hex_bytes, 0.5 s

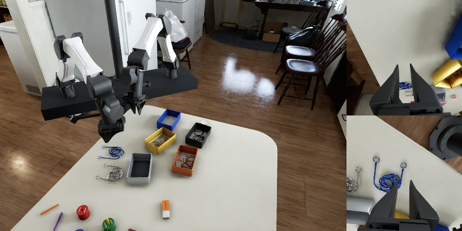R -271 633 695, 14 99 1, -7 0 100, 22. L -161 612 861, -11 94 -33, 96 2 -27, 22. Camera 679, 1 59 81, 100 -2 0

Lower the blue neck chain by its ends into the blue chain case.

8368148447E282C82CB3680D7CE81D7E97EF827B3B
